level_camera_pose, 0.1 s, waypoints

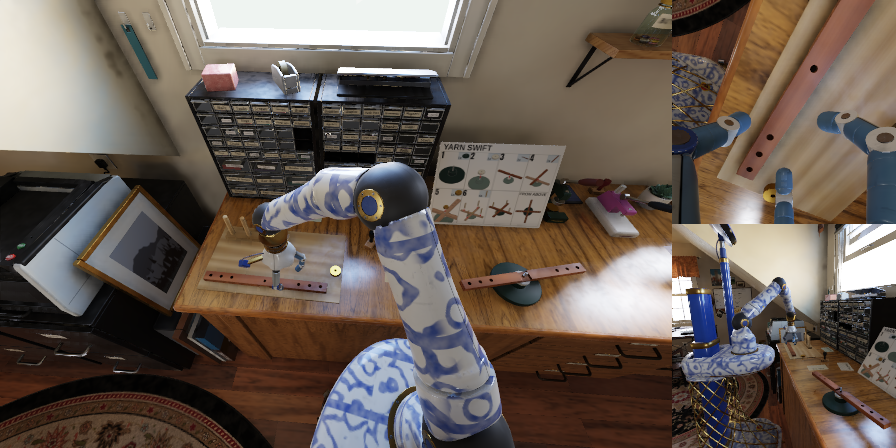R -156 698 376, -2 100 -1, 10 1 99, 70, tips 0 -43 145, 37 22 146, -37 22 145. Base. Camera 784, 0 78 63, 100 0 0
R461675344498600499510501599070t500500500i500500500m500500500 B500500500

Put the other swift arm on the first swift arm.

R457676344498600500510500599070t500500499i499500499 B500499500
